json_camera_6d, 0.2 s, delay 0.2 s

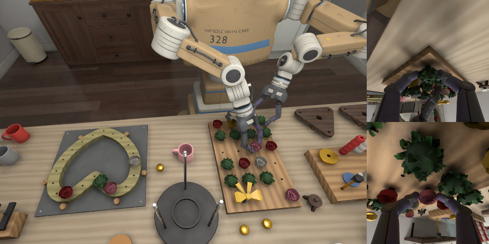R 267 88 700, 41 82 41, 70 -56 43, 34, tips 0 -26 147, 0 25 147. L 319 -9 775, -31 88 37, 82 44 -36, 34, tips 0 27 147, 0 -25 147. Base. Camera 655, -1 -62 -79
{"right": {"position": [0.267, 0.088, 0.700], "rotation": [-0.582, -0.112, 0.805, 0.705, -0.563, 0.431], "gripper": 0.034, "thumb": [0.000, -0.026, 0.147], "index": [0.000, 0.025, 0.147]}, "left": {"position": [0.319, -0.009, 0.775], "rotation": [0.478, -0.187, 0.858, 0.821, 0.444, -0.360], "gripper": 0.034, "thumb": [0.000, 0.027, 0.147], "index": [0.000, -0.025, 0.147]}, "base": [0.000, 0.000, 0.000]}

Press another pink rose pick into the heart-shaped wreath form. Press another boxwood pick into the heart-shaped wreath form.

{"right": {"position": [0.266, 0.063, 0.669], "rotation": [-0.579, -0.114, 0.807, 0.708, -0.561, 0.428], "gripper": 0.015, "thumb": [0.000, 0.008, 0.130], "index": [0.000, -0.020, 0.121]}, "left": {"position": [0.324, -0.036, 0.718], "rotation": [0.483, -0.183, 0.856, 0.815, 0.451, -0.364], "gripper": 0.015, "thumb": [0.000, -0.006, 0.131], "index": [0.000, 0.020, 0.122]}, "base": [0.000, 0.000, 0.000]}
